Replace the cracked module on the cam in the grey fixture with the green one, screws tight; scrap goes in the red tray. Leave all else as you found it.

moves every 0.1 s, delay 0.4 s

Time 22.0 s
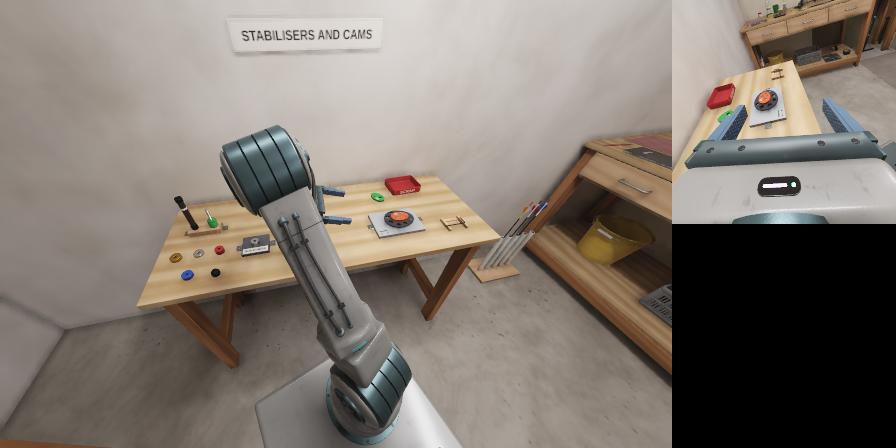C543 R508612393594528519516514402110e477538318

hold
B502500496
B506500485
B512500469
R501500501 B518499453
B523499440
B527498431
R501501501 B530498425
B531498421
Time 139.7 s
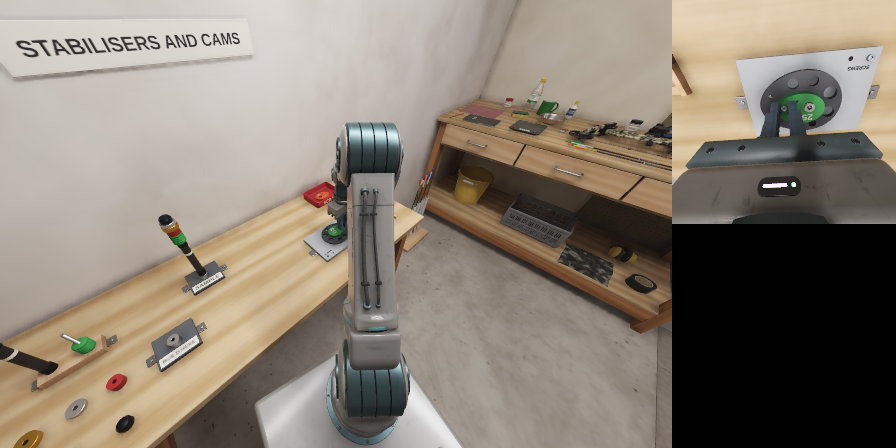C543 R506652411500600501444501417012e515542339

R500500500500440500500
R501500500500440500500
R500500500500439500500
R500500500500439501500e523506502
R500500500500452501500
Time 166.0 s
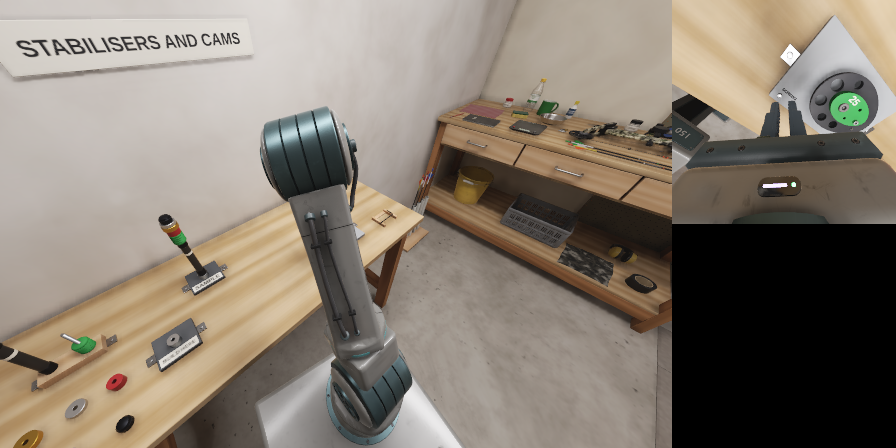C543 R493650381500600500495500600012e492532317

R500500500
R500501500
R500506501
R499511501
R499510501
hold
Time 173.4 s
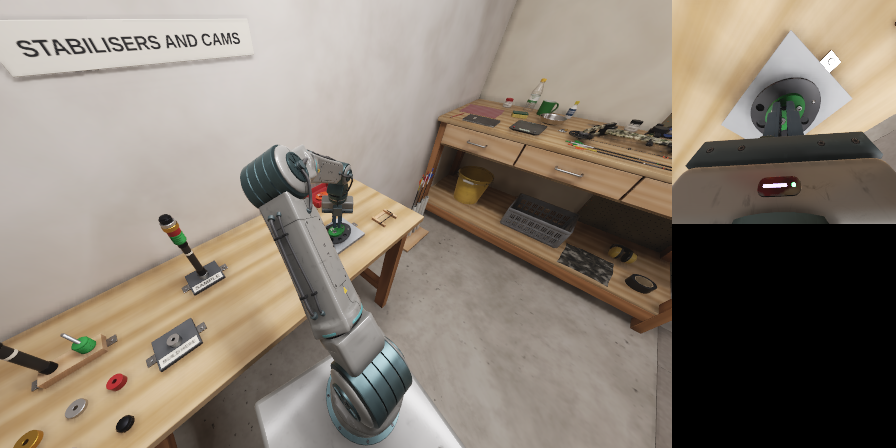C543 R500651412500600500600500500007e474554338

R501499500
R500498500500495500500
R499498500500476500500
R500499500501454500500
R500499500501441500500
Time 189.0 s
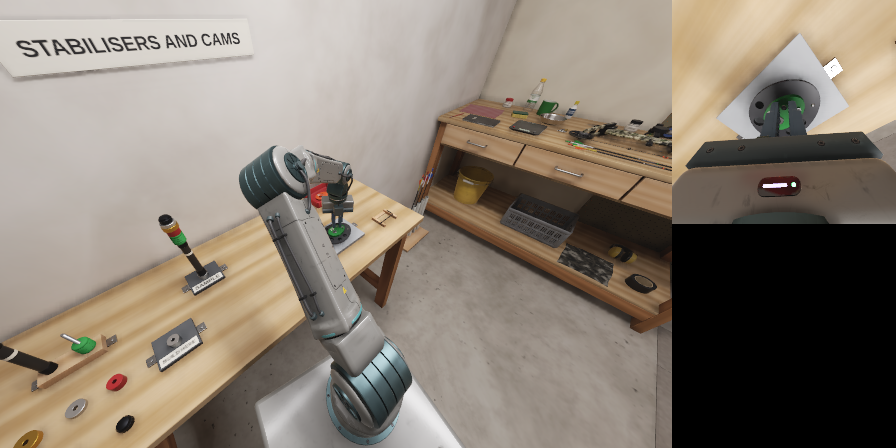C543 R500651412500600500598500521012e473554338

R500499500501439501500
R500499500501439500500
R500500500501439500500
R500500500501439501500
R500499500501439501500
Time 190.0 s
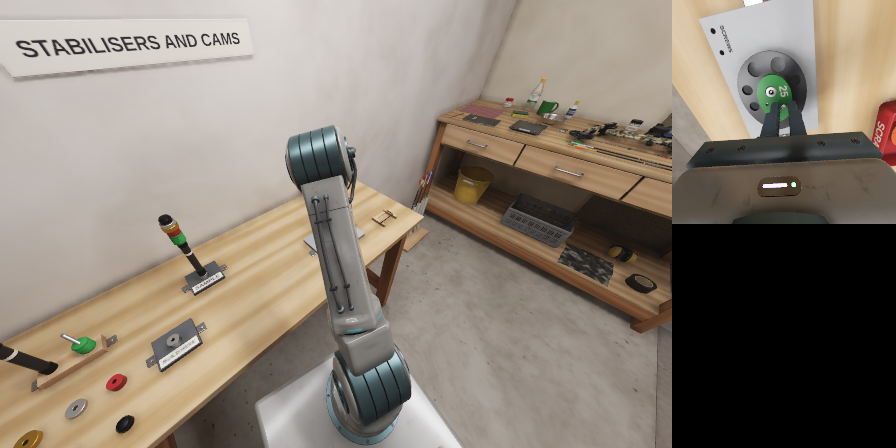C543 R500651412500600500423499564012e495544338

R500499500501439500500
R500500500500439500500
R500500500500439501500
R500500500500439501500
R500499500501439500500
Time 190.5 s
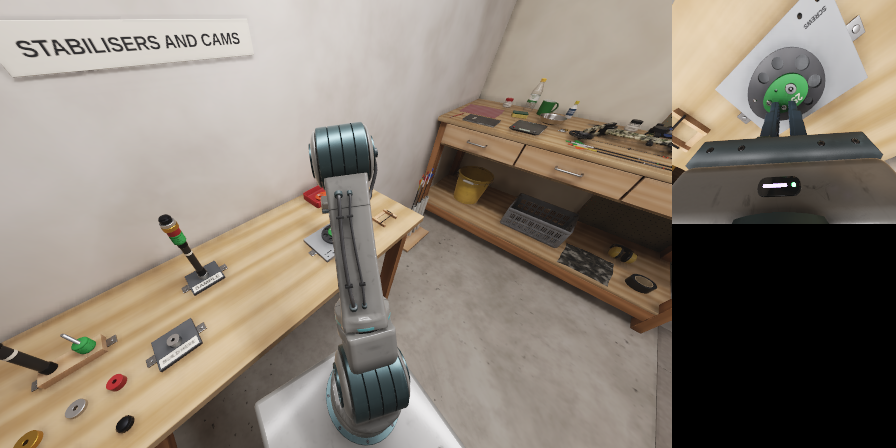C543 R500651412500600501404500474012e502543338

R500500500501439500500
R500500500500439500500
R501500500500439500500
R500500500501439501500
R500500499501439501500
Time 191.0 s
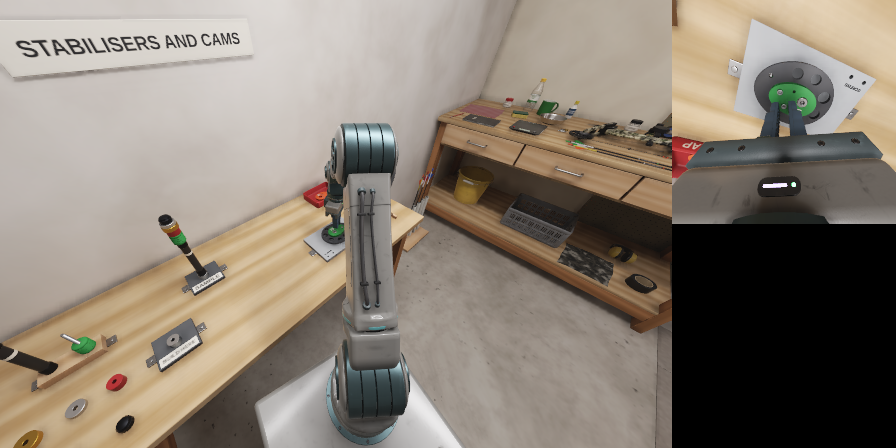C543 R500651412500600500477500403012e511542339

R500500500500439500500
R500500500500443500500
R500503500500463500500
R501506500500485500500
R499506500500497500500
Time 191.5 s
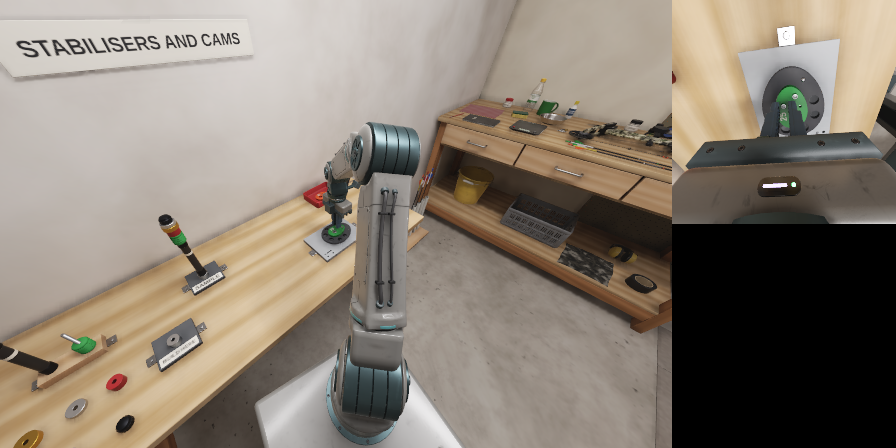C543 R500651412500600500581500441012e521544341

hold
hold
hold
hold
R501499500500524500488
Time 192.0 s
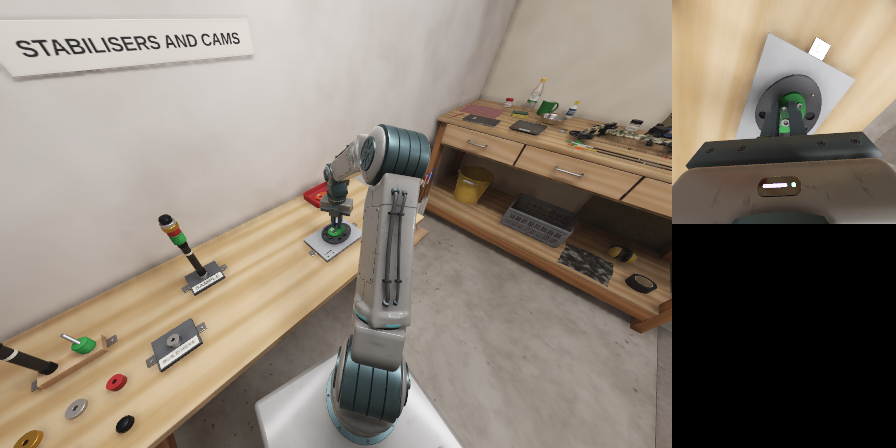C543 R500653412500600500596500471012e524545342

R500499500500548500500
R500499500500561500500
R500499500500561500500
R500499500499561500500
R500499500499561499500
R500499500499561499500
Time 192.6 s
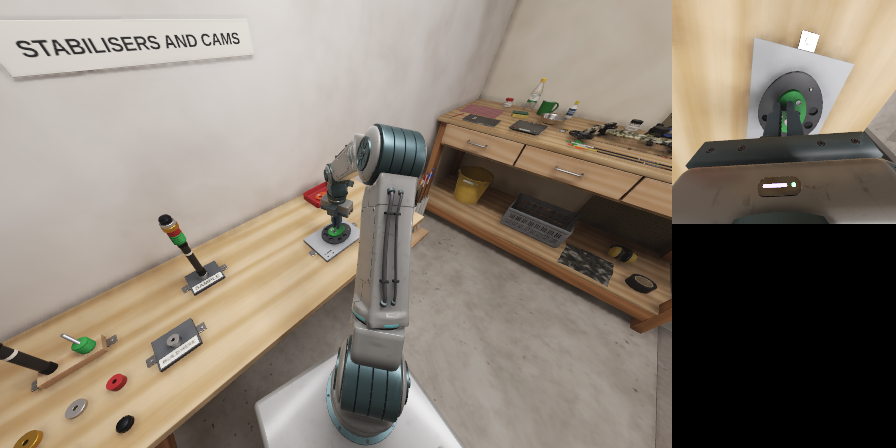C543 R500653412500600500582500443007e521544341

R500499500499561499500
R500499500500561500500
R500500500500561500500
R500500499499561500500
R500500500499561500500
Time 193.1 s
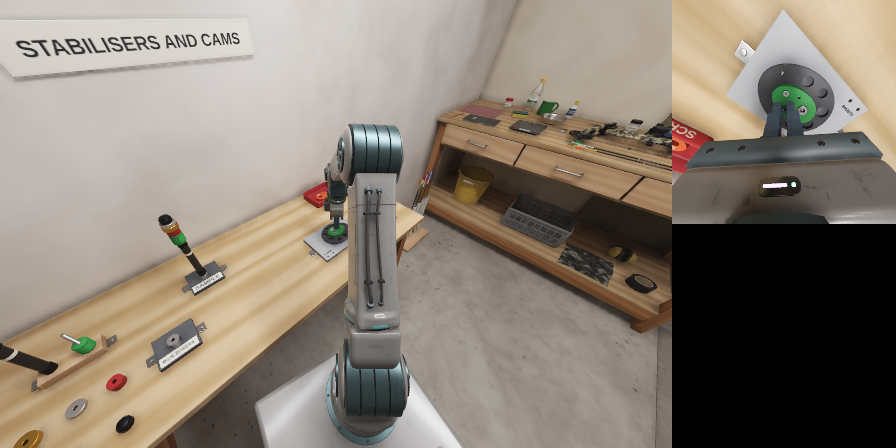C543 R500652412500600500479500402007e511543340

R500500500499561499500e478502498
R500499499499561499500
R500499499499561500500
R500499500499561500500
R500500500499561500500
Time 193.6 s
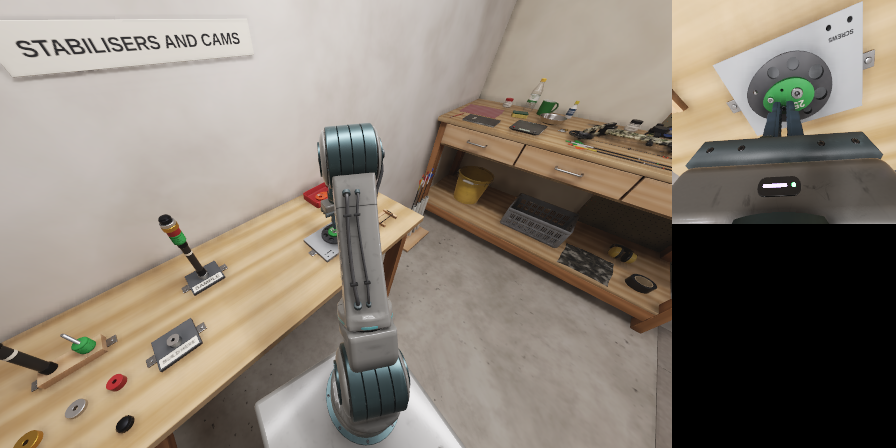C543 R500652412499600500408500461007e504543339

R500500500499561500500
R500500500499561500500
R500500500499561500500
R500500500499561499500
R500500500499561499500
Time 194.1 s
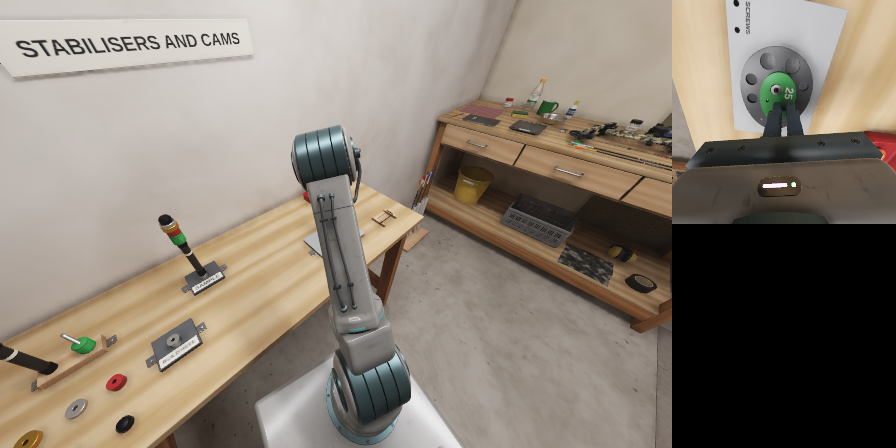C543 R500652412500600500428500570007e492545338

R500500500499561500500
R500500500499561500500e478511500
R500500500499561500500
R500500500499561499500
R500500500499562500500
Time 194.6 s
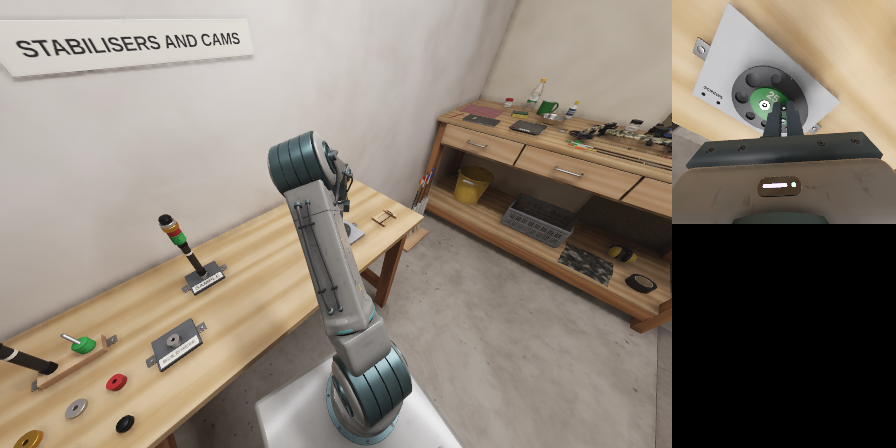C543 R500652412500600500527500596007e483549338

R500500500499558500500
R501500500499537500500
R501501500499515500500
hold
R500500500500500500500
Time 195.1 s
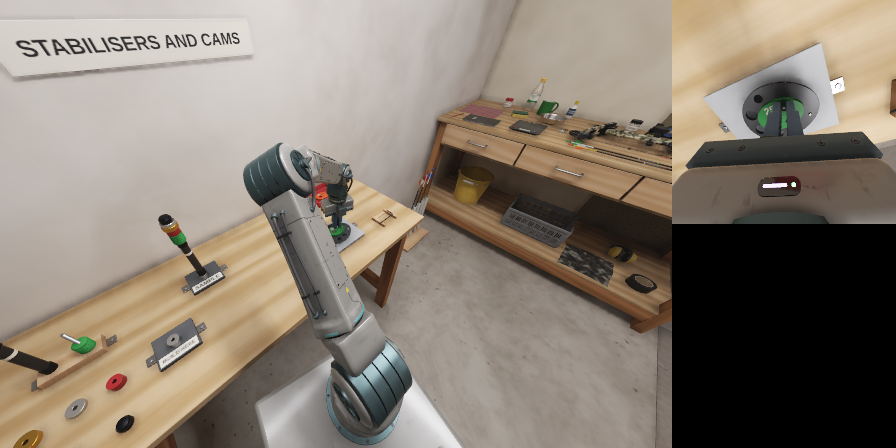C543 R500652412500600500594500533007e474553338

hold
hold
R500500500500500500510
R500500500500500500505
hold
hold
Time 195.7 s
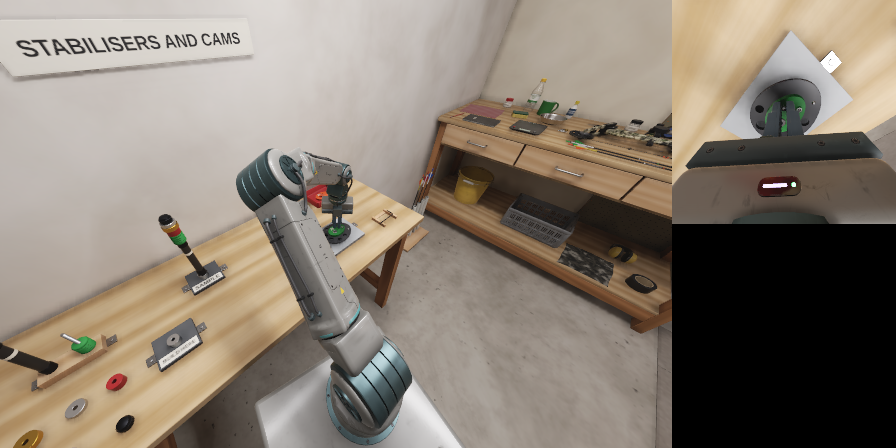C543 R500652412500600500600500500007e471555338

R500499500
R500496500
R500495500500487500500
R500497500501464500500
R500499500501447501500
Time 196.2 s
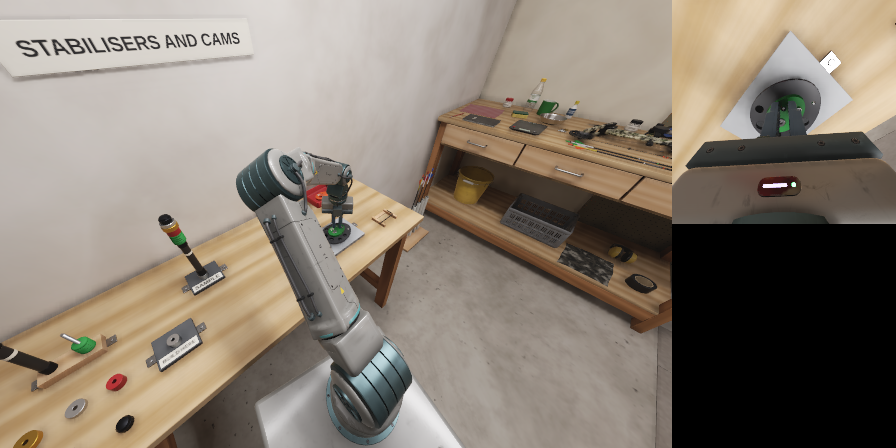C543 R500652412500600500600500500012e471555338

R500499500501440501500
R500500500501439501500
R500500500501439500500
R500499500501439500500
R500499500501439501500
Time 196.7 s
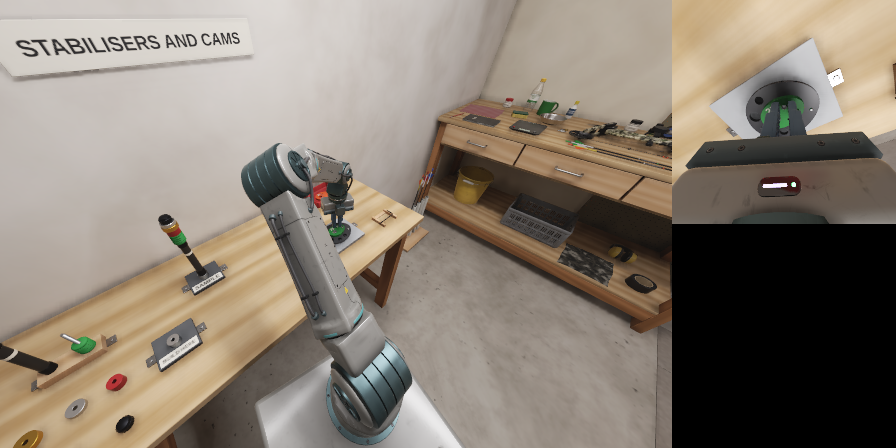C543 R500650412500600500587500550012e478551337

R500499500501439501500
R500500500501439500500
R499500500501439500500
R500500500501439501500
R501499500501439501500
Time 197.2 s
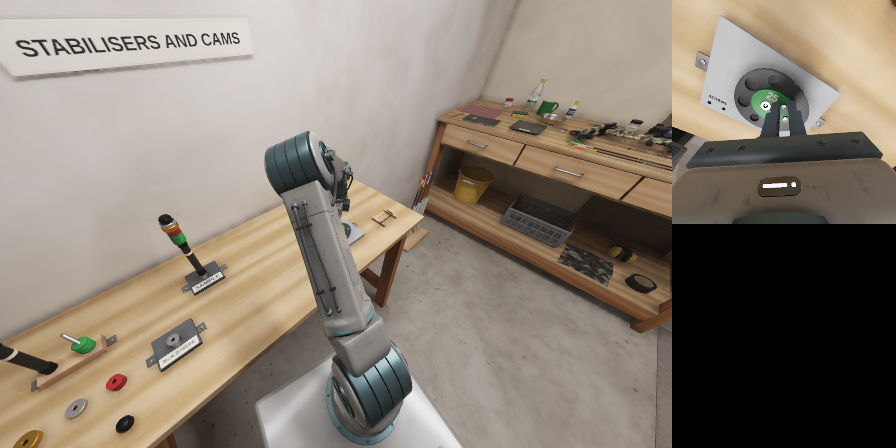C543 R500650412500600500509500600012e486547337

R500499500501439500500
R499500500500439500500
R500500500500439500500
R501499500501439501500
R500499500501439501500
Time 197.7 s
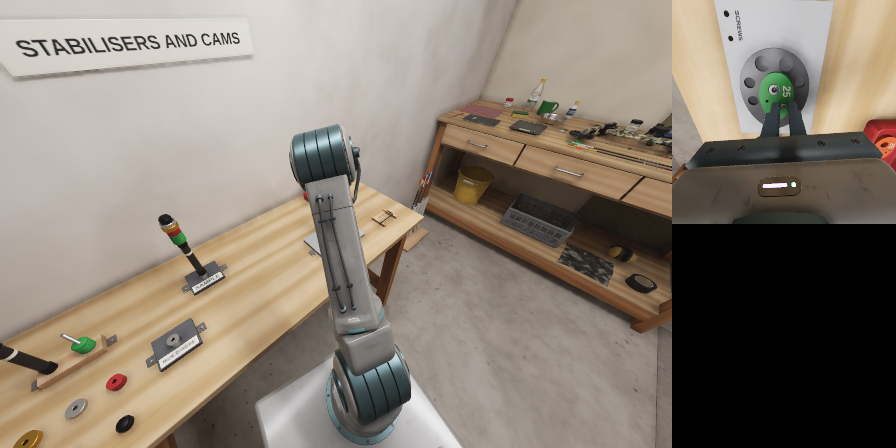C543 R500650412500600500411499546012e497543338

R500500500501439500500
R500500500501439500500
R500500500501439500500
R500499500500439500500
R500500500500439500500
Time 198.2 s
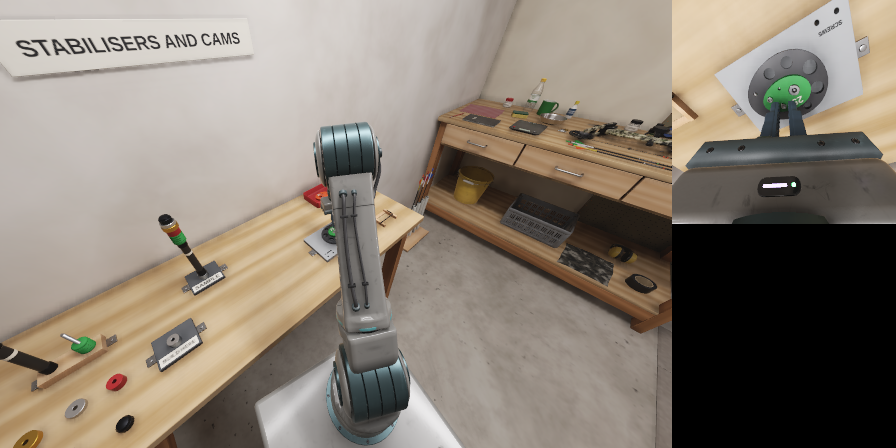C543 R500650412499600500411500454012e505542339

R500500500500439500500
R501500500501440501500
R500500500500439501500
R500500500500439500500
R500500500501439500500
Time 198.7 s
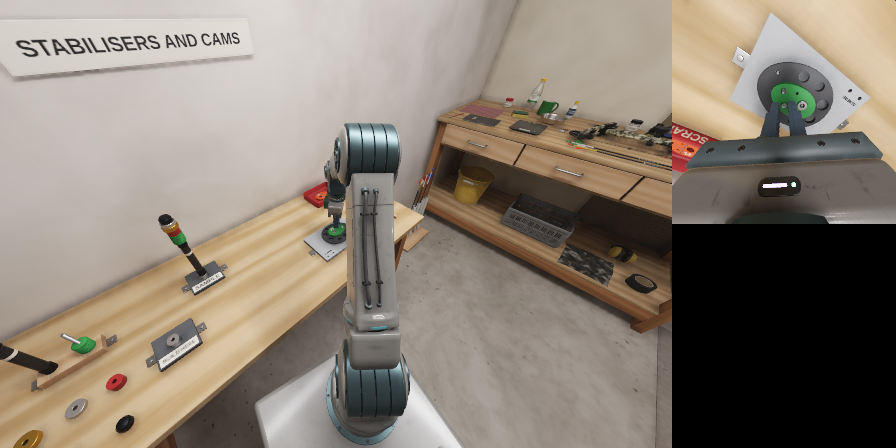C543 R500650412500600500508500400012e515543340

R500501500501452501500
R501505499500475500500
R500507500
R499505500
R500501500500500501500
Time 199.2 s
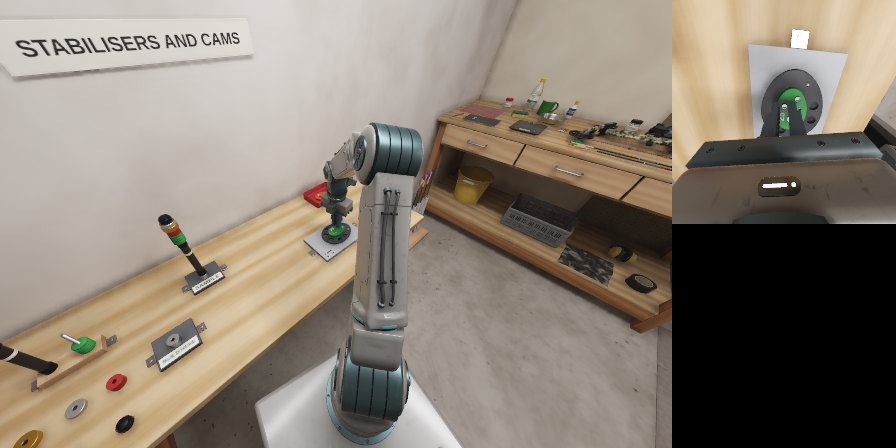C543 R500651412500600500586500449012e522544341

hold
R500500500500500500500
R500500500500504500488
R500500500500524500500
R500500500500546500500
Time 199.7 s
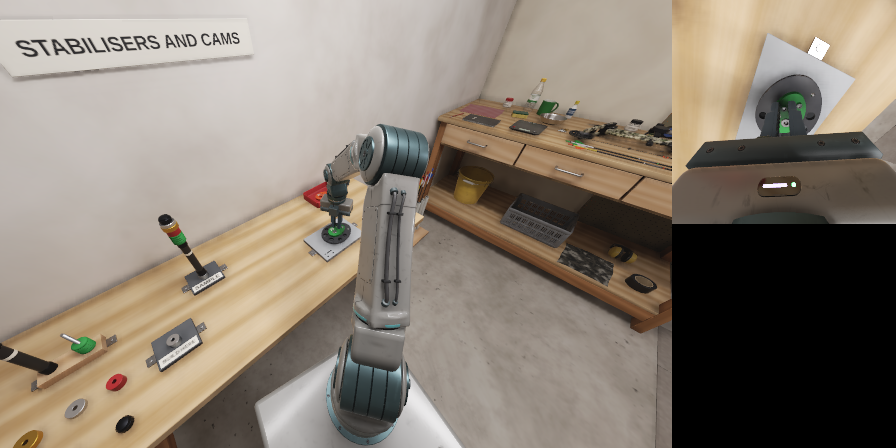C543 R500652412500600500595500470012e524545342

R500500500500558499500
R500500500499561499500e478496497
R500500500499561500500
R500500500499561500500
R500500500499561500500
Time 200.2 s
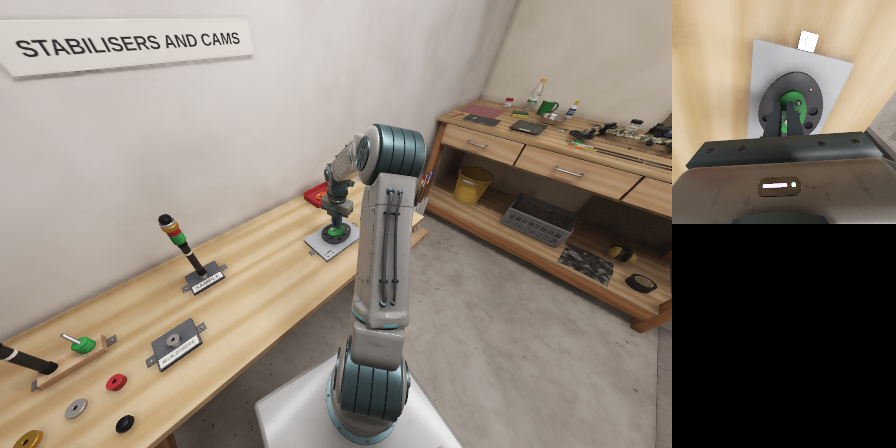C543 R500653412499600500575501434007e519544341

R500500500499561499500
R500500500499561499500
R500500500499561500500
R500500500499561500500
R500500500499561500500
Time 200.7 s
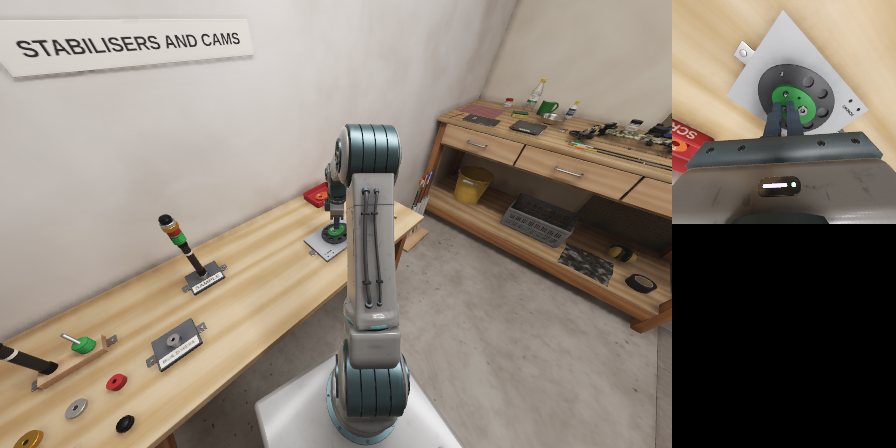C543 R500653412500600500489500401007e512543340

R500500500499561500500
R500500500500561500500
R500500500499561500500
R500500500499561500500
R500500500499561500500
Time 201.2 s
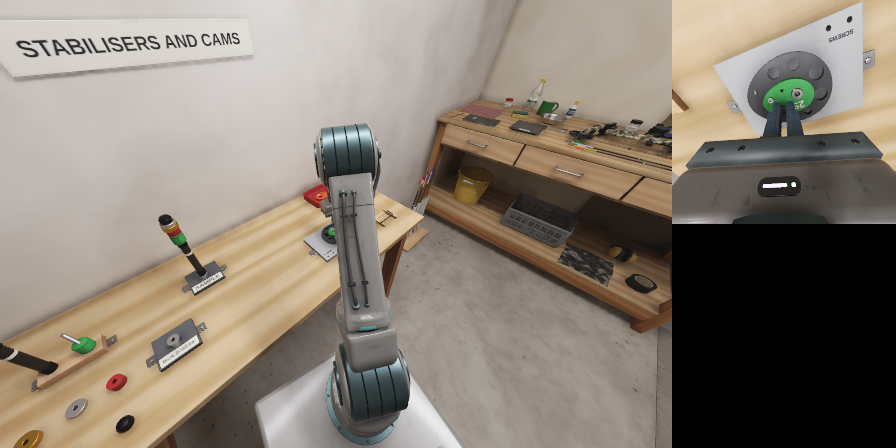C543 R500652412500600500408500461007e503543339

R500500500499561499500e478506499
R500500500499561500500
R500500500499561500500
R500500500499561500500
R500500500499561499500
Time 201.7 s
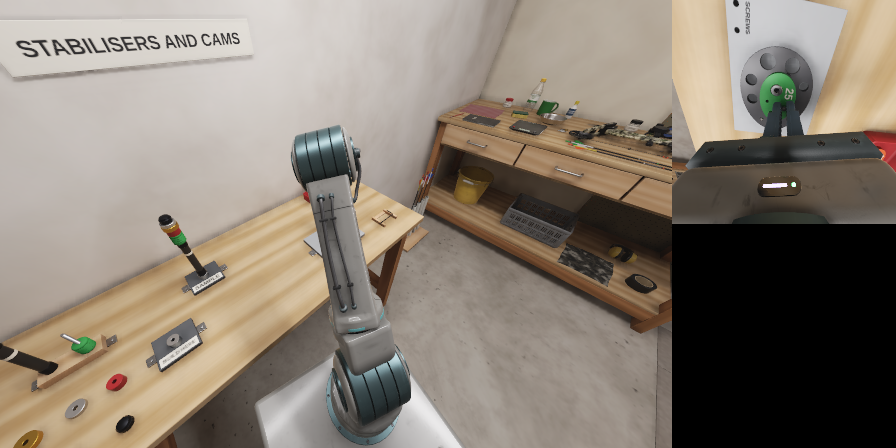C543 R500652412500600500422500562007e494545339

R500500500499562499500
R500500500499562499500
R500500500499561500500
R501500500499561500500
R501500500499561500500e478514501
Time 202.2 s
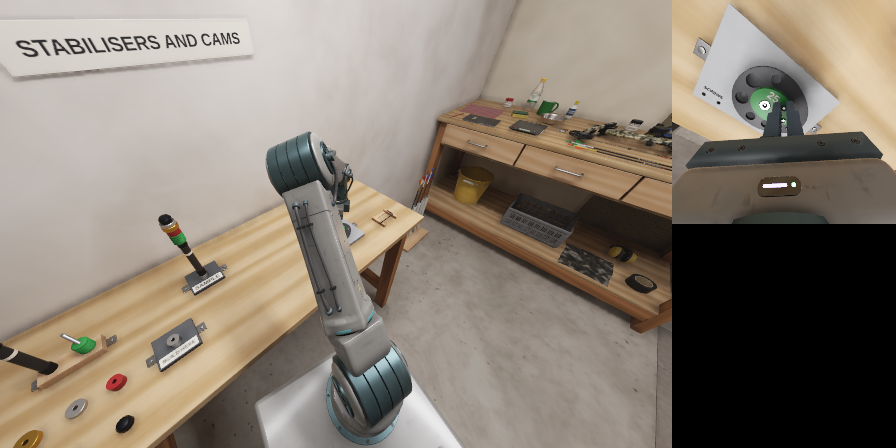C543 R500652412500600500527500596007e482549338

R501500500499557499500
R500500500499538499500
hold
R500500500500503500500
hold
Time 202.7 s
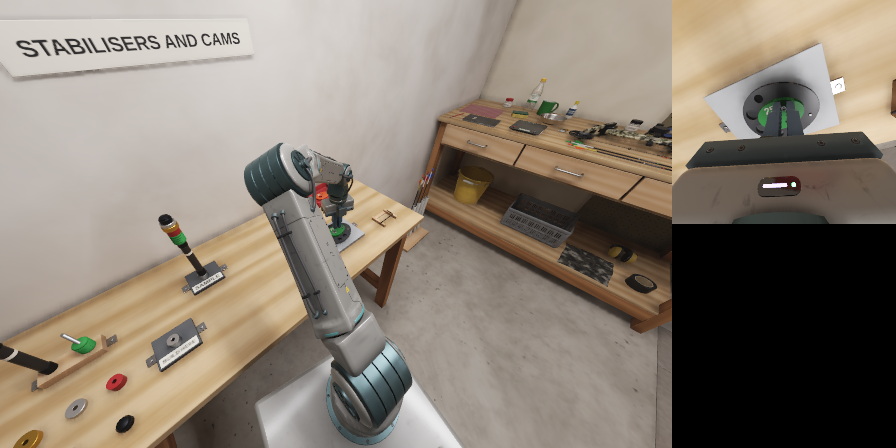C543 R500652412499600500594501533007e474554338

hold
R501500500500500500510
R501500500500500500506
hold
hold
hold
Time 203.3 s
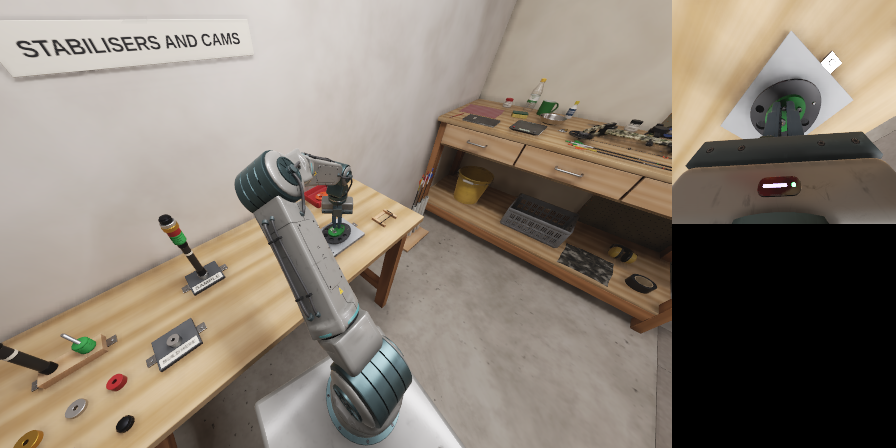C543 R500652412500600500600500500008e470556338

hold
R502493500500501500500
R505479501501502501500
R518471505504507504500
R537475511507515508500
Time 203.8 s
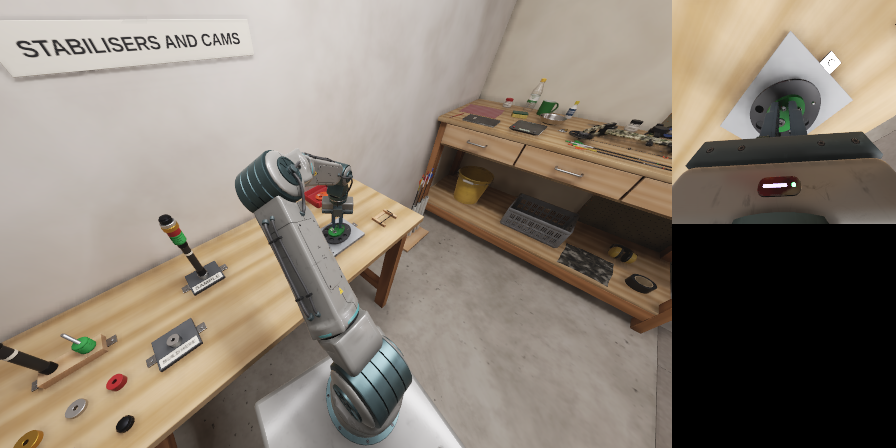C543 R500652412500600500600500500013e470556338

R553487516508522511500
R560494517508524513500
R560497517508525514500
R561497517508524515500
R560499517507524516500
